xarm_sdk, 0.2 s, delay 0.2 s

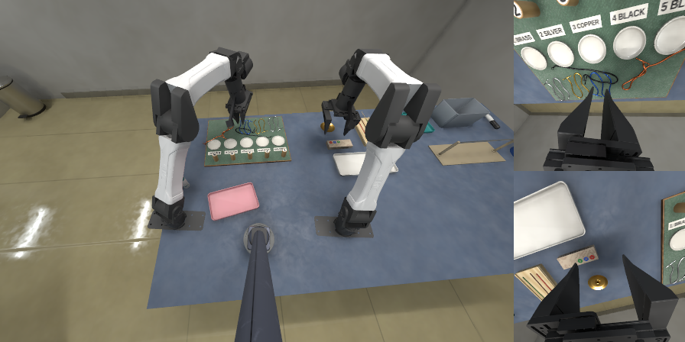R 401 -292 110, -5 4 -100, 0 100 4, 75. L 455 95 99, 19 -13 -97, 27 96 -7, 20. Camera -93 3 620, 51 2 -86, 4 -100 0
right.set_servo_cartesian([400.7, -291.7, 110.2, 177.9, -2.6, 180.0])
right.set_gripper_position(850)
left.set_servo_cartesian([455.1, 95.3, 99.4, -175.7, 12.4, 165.4])
left.set_gripper_position(225)

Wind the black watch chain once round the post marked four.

left.set_servo_cartesian([504.7, 46.9, 73.0, -175.1, 18.8, 162.1])
